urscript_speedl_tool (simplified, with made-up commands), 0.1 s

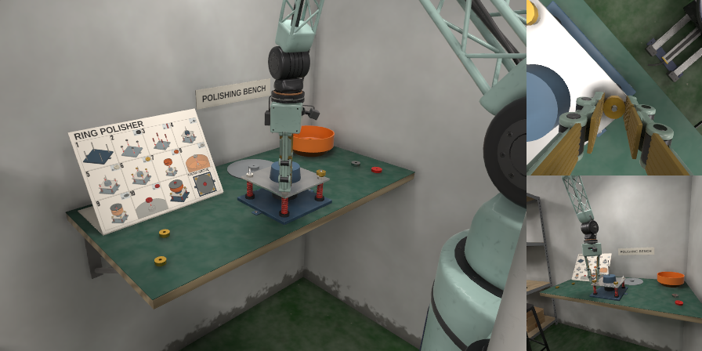R 68 501 1132, 0 100 0, -14 0 -99, 29. Base. Camera 625, 0 39 92, 100 -1 0

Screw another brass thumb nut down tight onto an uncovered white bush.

speedl(in_tool([0.000, 0.000, 0.000, 0.00, 0.00, 1.54]), a=5)
rq_move(226)
set_base([0.000, 0.000, 0.00])
